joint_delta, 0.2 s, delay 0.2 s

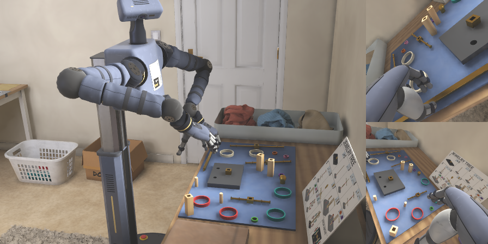R joints 39 105 -54 116 131 -46 -34, 370 -376 313, -17 24 -95, 82 57 0, 96, tips 15 -12 123, 21 106 124, 4 106 125, -13 107 122, -28 104 102. L joints 56 55 -123 130 -9 -73 111, 315 201 54, 0 0 -100, -100 0 0, 27, tips 15 -26 124, 24 -68 125, 7 -67 125, -10 -40 66, -21 -39 59. Torso joints 819. Base. Camera 654 -1617 892, -24 91 -35, 97 24 -4

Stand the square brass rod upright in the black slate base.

R500500500500500500500500t500500500i500500500m500500500r500500500 L462477506444473521523499t500500500i500500500m500500500l500500500 B500500500
